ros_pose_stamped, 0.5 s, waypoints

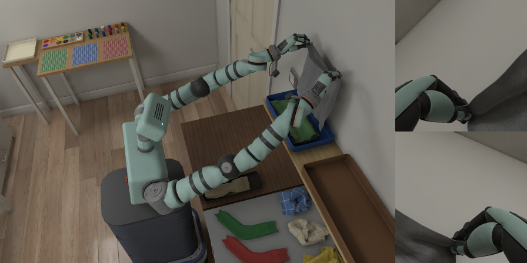R 767 -142 1498, 90 38 -20, 22 -1 98, 0, tips 12 35 105, 18 40 105, 3 38 106. L 764 62 1490, 97 -8 -22, -22 1 -97, 0, tips 13 -37 105, 18 -43 106, 4 -37 104. Base. Camera 181 -884 2262, 8 64 -76, 97 -22 -9
right_pose: {position: {x: 0.7673, y: -0.1415, z: 1.4984}, orientation: {x: 0.458, y: 0.626, z: 0.542, w: 0.324}}
right_gripper: {position: 0.0000}
right_thumb: {thumb_x: 0.0119, thumb_y: 0.0347, thumb_z: 0.1052}
right_index: {index_x: 0.0185, index_y: 0.0396, index_z: 0.1047}
right_middle: {middle_x: 0.0027, middle_y: 0.0381, middle_z: 0.1056}
left_pose: {position: {x: 0.7642, y: 0.0616, z: 1.4903}, orientation: {x: -0.533, y: 0.573, z: -0.462, w: 0.418}}
left_gripper: {position: 0.0000}
left_thumb: {thumb_x: 0.0131, thumb_y: -0.0369, thumb_z: 0.1052}
left_index: {index_x: 0.0178, index_y: -0.0431, index_z: 0.1058}
left_middle: {middle_x: 0.0035, middle_y: -0.0365, middle_z: 0.1041}
base: {forward: 0.0000, left: 0.0000, turn_left: 0.000}

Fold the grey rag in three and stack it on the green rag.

right_pose: {position: {x: 0.7701, y: -0.1418, z: 1.4879}, orientation: {x: 0.457, y: 0.626, z: 0.542, w: 0.325}}
right_gripper: {position: 0.0004}
right_thumb: {thumb_x: 0.0150, thumb_y: 0.0583, thumb_z: 0.0944}
right_index: {index_x: 0.0154, index_y: 0.0252, index_z: 0.0972}
right_middle: {middle_x: 0.0042, middle_y: 0.0310, middle_z: 0.1010}
left_pose: {position: {x: 0.7663, y: 0.0618, z: 1.4803}, orientation: {x: -0.533, y: 0.572, z: -0.462, w: 0.418}}
left_gripper: {position: 0.0001}
left_thumb: {thumb_x: 0.0155, thumb_y: -0.0606, thumb_z: 0.0948}
left_index: {index_x: 0.0160, index_y: -0.0254, index_z: 0.0972}
left_middle: {middle_x: 0.0043, middle_y: -0.0327, middle_z: 0.1012}
base: {forward: 0.0001, left: -0.0002, turn_left: 0.000}
